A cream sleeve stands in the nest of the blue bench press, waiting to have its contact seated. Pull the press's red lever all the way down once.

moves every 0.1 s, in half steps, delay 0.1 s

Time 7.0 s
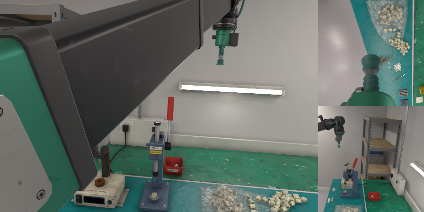C512 R544499418500600500510500599040e534459397

hold
R498502502500498500500
R493504508500496500500
R487510517502490498500
R480514527504482498500
R469522540504474498500
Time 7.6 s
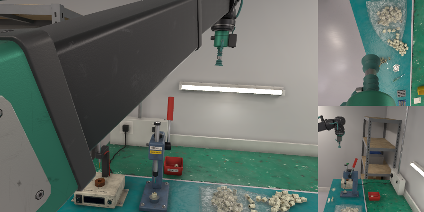C512 R543501420501600501505499600040e531461399

R462526549506470496500
R456530557506466496500
R454532561506462496500
R454534561506462496500
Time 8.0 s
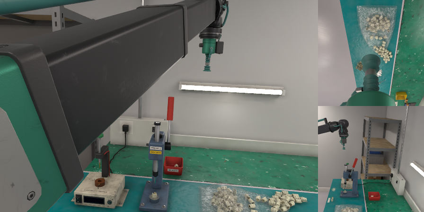C512 R536505429502600504486496599040e525465405

R453536563508462497500
R452534561508462497500
R454532559506462494500
R454534561506462494500
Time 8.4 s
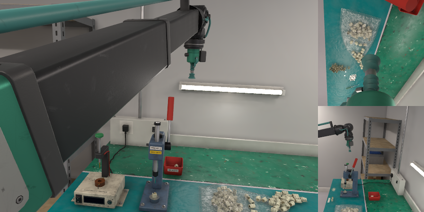C512 R525513443503599511457492590040e514473417

R456532561508464497500
R460528551506468498500
R467524542504472498500
R476516530504480498500
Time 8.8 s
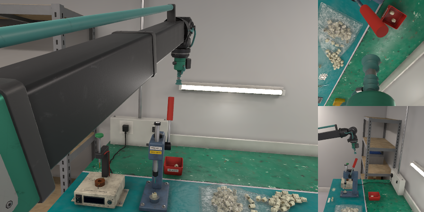C512 R517519454502599515438490578040e508477423

R482510521504488498500
R491504511
R498502504
hold
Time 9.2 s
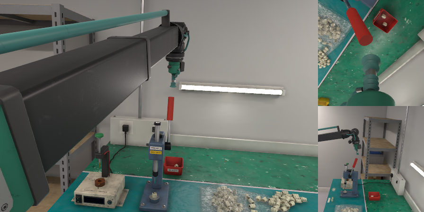C512 R513522459502598518430489571040e505480427

hold
hold
hold
R500504504
R499510510
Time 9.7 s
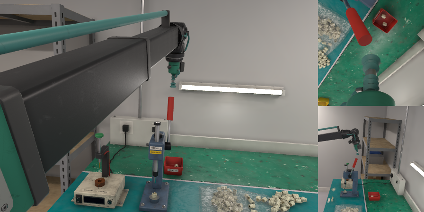C512 R513522459502598518431489571040e505480427

R499524520
R498536524
R498548526
R501550520
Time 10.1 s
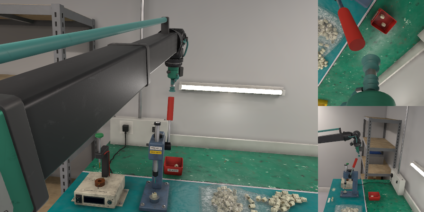C512 R513528463502598517431489571040e505484430

R500546506
R499538490498498500500
R496522474
R497508460500500500500
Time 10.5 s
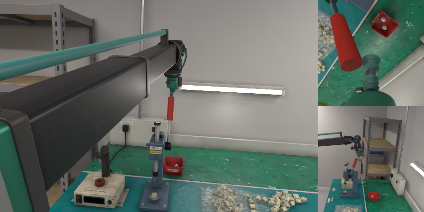C512 R513536464502599517430489571040e505492432

R494500443
R493496429
R492496417496500502500
R491500407492500501500
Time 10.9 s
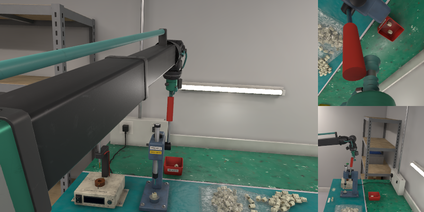C512 R511536452502599517430489571040e504493422

R491510401490500501500
R491522403488500501500
R491536407486500501500
R490548411486500501500
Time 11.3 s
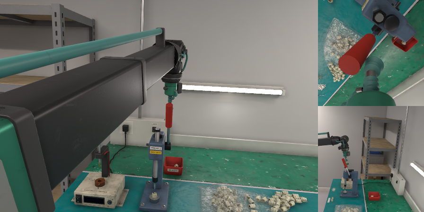C512 R509540430501600508430495572040e501497403

R492560417488500501500
R493568427490500501500
R494574439492500501500
R495572452
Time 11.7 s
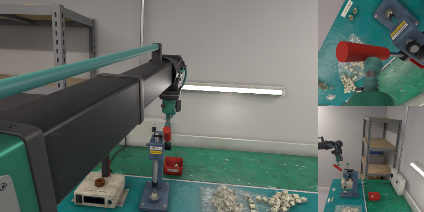C512 R508552416500600501430499572040e500505393

R497566464
R498558474
R499544486
R499534492
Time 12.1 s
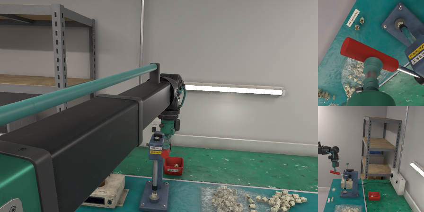C512 R507565409500600500430500572040e499517386

R500526498
R500522502
R500520504
R500516504
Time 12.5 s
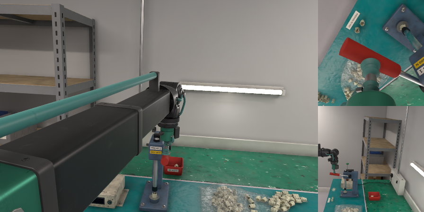C512 R507569409500600500430500572040e499522385

R500514500
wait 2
R500506500
R500498498
R500482500
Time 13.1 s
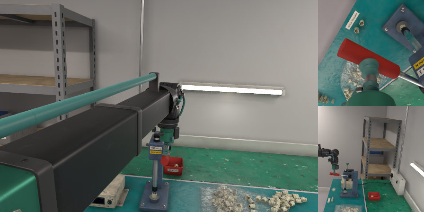C512 R507569409500600500430500572040e499523386

R502462502
R501444512
R502432524
R503422542502500500500
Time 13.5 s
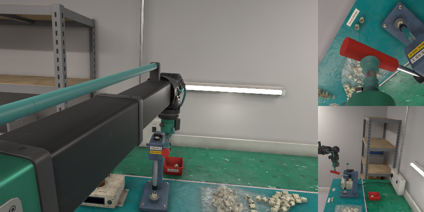C512 R507561411500600500430500572040e499517387

R506418557504500498500
R507422569508500499500
R509432577512500499500
R508440587514500499500
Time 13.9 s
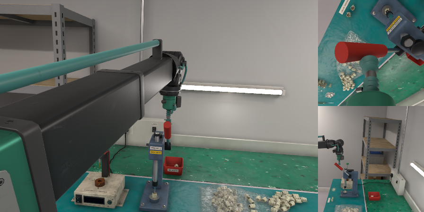C512 R508545422500600503430498572040e500503396

R509454591514500499500
R509464597514500499500
R511478599512500499500
R509492593510500499500
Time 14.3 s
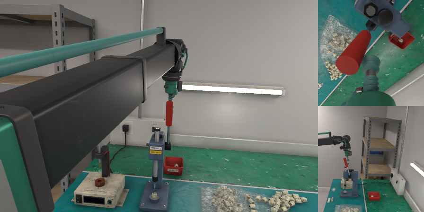C512 R510537441501599513430492571040e502494409

R508504585
R505510571504500500500
R504512556
R505512542
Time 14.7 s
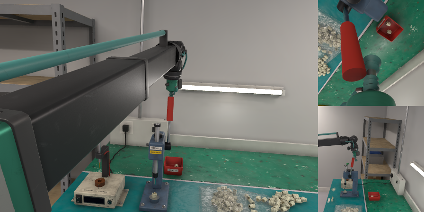C512 R512538458501599516430489571040e504494425

R504510530
R502498522
R503482516
R501460510
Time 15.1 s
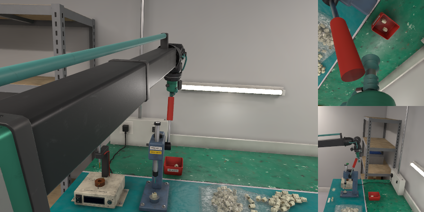C512 R513538464501599517430489571040e505495432

R500444500
R499426490
R499420480
R498418472
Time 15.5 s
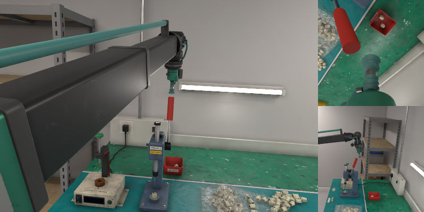C512 R513526464501599517430489571040e505486432

R496428466
R496440466
R498456472
R499472480
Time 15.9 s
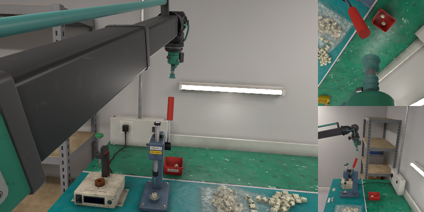C512 R512512457501599517430489571040e504471425

R499482486
R499492492
hold
hold
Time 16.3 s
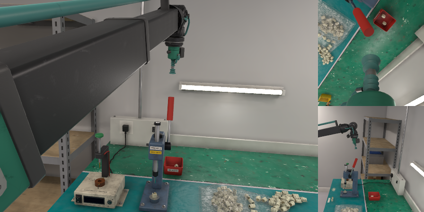C512 R512509455501599517430489571040e504468423

hold
hold
hold
hold
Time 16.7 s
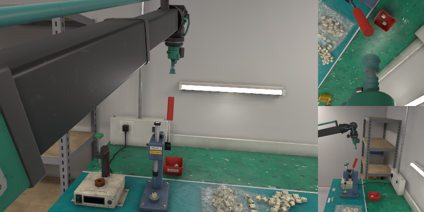C512 R512509455501599517430489571040e504468424

hold
hold
hold
hold
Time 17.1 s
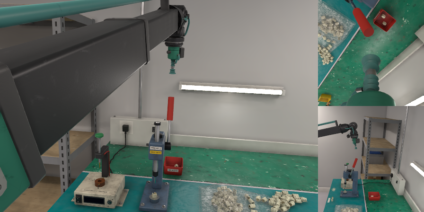C512 R512509455501599517430489571040e504468424

hold
hold
hold
hold
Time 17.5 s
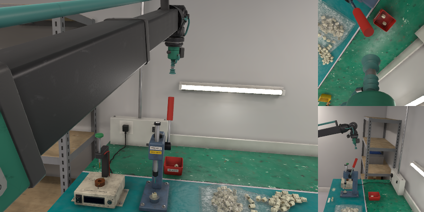C512 R512509455501599517430489571040e504468424

done
